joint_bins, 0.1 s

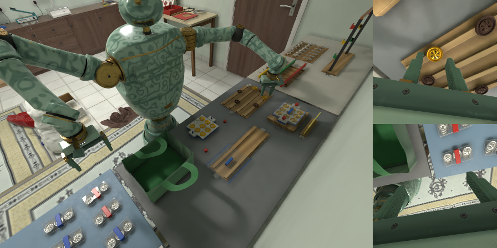R joints 21 132 -30 127 138 -67 30, 310 -455 215, 0 0 -100, 0 -100 0, 110. L joints 93 70 -104 75 118 -84 -16, 482 531 45, 0 -1 -100, -71 -70 1, 41. Torso joints 292. Base. Camera 811 -423 741, -53 44 -73, 68 73 -6

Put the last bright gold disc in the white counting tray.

128 128 128 128 128 128 128 255 124 126 128 125 127 132 125 94 128 128 128 128
